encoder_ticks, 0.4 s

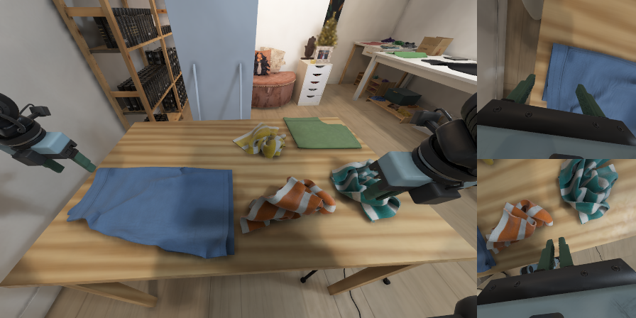R joints 148 75 -95 140 -85 93 72, 389 -310 439, 25 -3 -97, -13 -99 0, 11. L joints 126 63 -85 89 -94 86 22, 587 428 389, 20 0 -98, -7 -100 -1, 80. Torso joints 311. Base. Head -6 43. Camera 226 -8 717, 73 -7 -68, -10 -100 0
3732,2906,972,3636,1077,3106,2863,11,3481,2766,1076,3060,980,3030,2297,80,311,0,0,2048,1983,2537

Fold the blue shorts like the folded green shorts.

3731,2903,972,3635,1077,3105,2864,11,3471,2747,1069,3029,987,3046,2284,56,311,0,0,2048,1984,2536
